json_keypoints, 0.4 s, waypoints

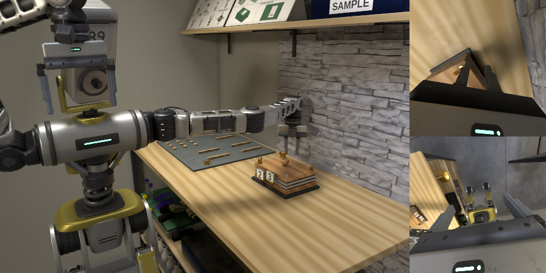R 337 -52 452, 0 0 -100, 0 -100 0, 110. L 47 779 95, 0 0 -100, 67 74 0, 32. Base. Camera 1023 -130 571, -85 44 -29, 47 88 -4
{"right": {"points": [336.5, -51.8, 571.8, 336.6, 13.4, 451.9, 336.5, -116.6, 451.8]}, "left": {"points": [47.0, 779.1, 215.5, 64.3, 798.2, 95.4, 29.3, 759.6, 95.5]}, "base": [0.0, 0.0, 0.000]}

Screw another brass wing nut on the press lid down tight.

{"right": {"points": [337.1, -52.0, 571.6, 337.2, 13.1, 451.6, 337.1, -116.9, 451.6]}, "left": {"points": [67.8, 749.2, 215.7, 81.1, 771.6, 95.7, 53.9, 727.3, 95.7]}}
